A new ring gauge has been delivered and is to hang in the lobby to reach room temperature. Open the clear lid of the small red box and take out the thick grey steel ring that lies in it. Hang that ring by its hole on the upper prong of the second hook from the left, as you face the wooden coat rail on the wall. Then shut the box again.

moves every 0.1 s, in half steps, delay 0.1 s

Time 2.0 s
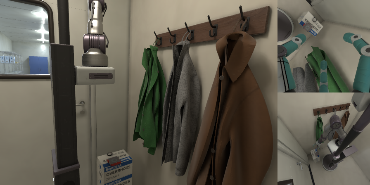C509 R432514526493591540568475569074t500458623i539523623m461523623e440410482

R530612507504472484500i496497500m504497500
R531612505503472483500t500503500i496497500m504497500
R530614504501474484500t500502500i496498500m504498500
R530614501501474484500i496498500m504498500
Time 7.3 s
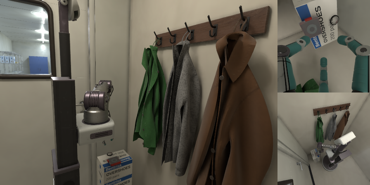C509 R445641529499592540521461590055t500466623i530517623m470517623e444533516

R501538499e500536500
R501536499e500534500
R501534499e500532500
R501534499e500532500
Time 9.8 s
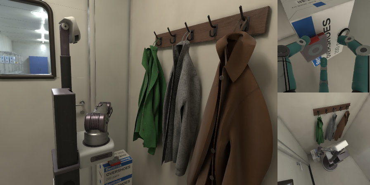C509 R443677532497584554513447584055t500466623i530517623m470517623e442575517

R507540513517498497500
R516528510508504500500
R520516508503506500500
R517508508
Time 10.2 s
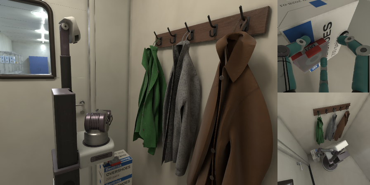C509 R443685536498577564509436577055t500466623i530517623m470517623e443587516

R513500507500504500500
R509492503
R506484500
R506476500
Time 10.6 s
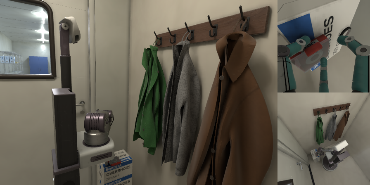C509 R446685537499577564511436576055t500466623i530517623m470517623e445587516

R507470499500502500500
R511464500500504500500
R518458501497506500500
R528454505497508500500
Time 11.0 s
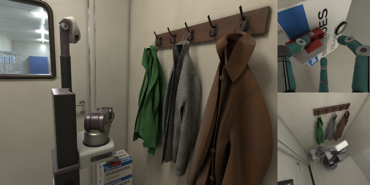C509 R447679537500577564512436576056t500466623i530517623m470517623e447581517

R541452512494512500500
R551454519494514500500
R558460524494516500500
R561468526494516500500
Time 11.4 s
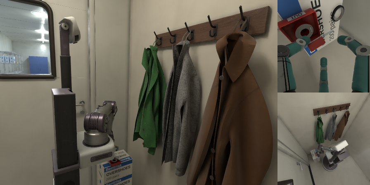C509 R455668539505579561518439577056t500466623i530517623m470517623e452568517

R560478528496516501500
R554486528496514501500
R544492524497510500500
R535496518497508500500
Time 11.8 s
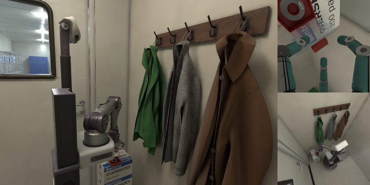C509 R465663544511581558526442577056t500466623i530517623m470517623e460560515

R531500514500506500500
R526502511500506500500
R520502508
R514500506
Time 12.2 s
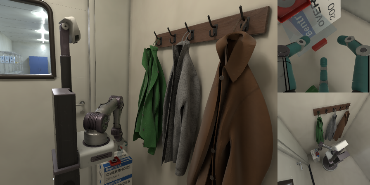C509 R473662548514582556531443576056t500466623i530517623m470517623e464560514

R497498494500498500500
R476494485499494501500
R453496473496490501500
R439504465492486503500
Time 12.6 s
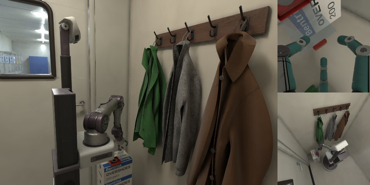C509 R472662548513582555530443577056t500466623i530517623m470517623e463559514

R439518462486488506500
R445532465480496509500
R457544469473506513500
R469546472469514514500
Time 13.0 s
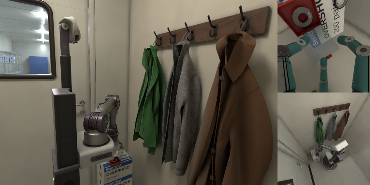C509 R460665541507587548527452584056t500466623i530517623m470517623e456559515

R482544482470520513500
R490540490472524511500
R500536500470526510500
R507534504472526509500
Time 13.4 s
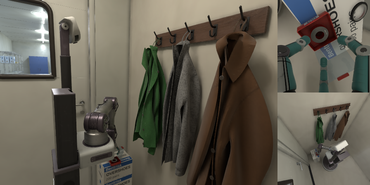C509 R456673536503595531540471587056t500466623i530517623m470517623e453563516

R514534508473526507500
R514532508475526506500
R514524508479522504500
R511518506484516502500
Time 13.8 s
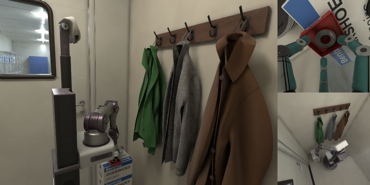C509 R457680537501599510557491582056t500466623i530517623m470517623e454570517

R506510503493510501500
R503504500497504500500
hold
hold
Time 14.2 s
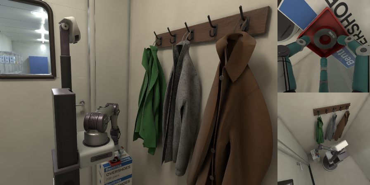C509 R459683538500600500566500576056t500466623i530517623m470517623e455574517

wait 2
R499502499
R500504497
hold
R501502499
hold
